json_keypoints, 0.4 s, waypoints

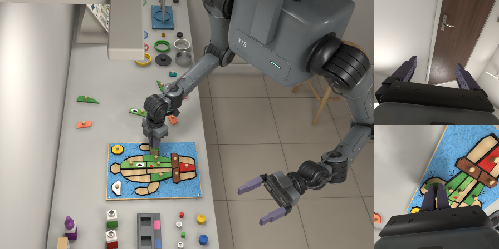R 302 -229 59, 0 0 -100, 0 100 0, 11. L 428 296 399, 97 -26 -3, 26 97 0, 94. Base. Camera 1075 578 1470, -50 -42 -75, -71 70 8
{"right": {"points": [302.0, -228.9, 178.8, 301.8, -244.4, 58.8, 301.8, -213.8, 58.7]}, "left": {"points": [311.7, 326.7, 402.6, 442.3, 350.9, 398.5, 412.9, 240.8, 398.9]}, "base": [0.0, 0.0, 0.000]}

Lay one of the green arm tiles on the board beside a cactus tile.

{"right": {"points": [302.0, -228.7, 161.2, 302.0, -238.7, 41.2, 302.0, -218.7, 41.2]}, "left": {"points": [311.8, 326.6, 402.2, 442.4, 350.8, 398.2, 413.0, 240.6, 398.6]}, "base": [-0.1, 0.1, 0.000]}
